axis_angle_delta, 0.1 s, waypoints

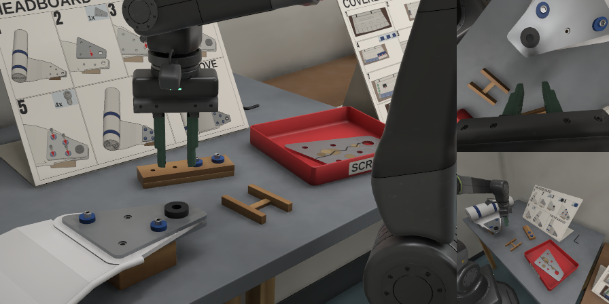R 358 182 101, 0 1 -100, 40 92 1, 30. Base. Camera -519 575 530, 81 -44 -40, -47 -88 1

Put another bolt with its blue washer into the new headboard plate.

position: 6.0 -4.4 0.1; rotation: -0.01 -0.01 1.00 50.2
base: 0.0 0.0 0.0
